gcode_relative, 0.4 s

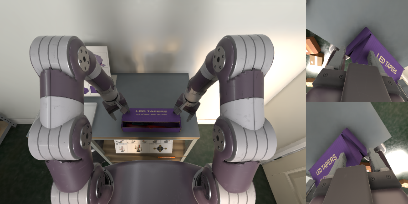R 400 -147 110, 1 11 -99, -55 -83 -10, 68. L 408 164 106, 1 -12 -99, 53 -84 10, 67. Base. Head 0 55. Camera 15 0 773, 57 0 -82, 0 -100 0

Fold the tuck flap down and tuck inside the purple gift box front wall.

T1 G91 G1 X8.5 Y26.0 Z61.9 A-1.2 B-1.4 C29.3 S48.5
T2 G91 G1 X47.1 Y-30.7 Z22.9 A-0.1 B-8.4 C-29.4 S47.7
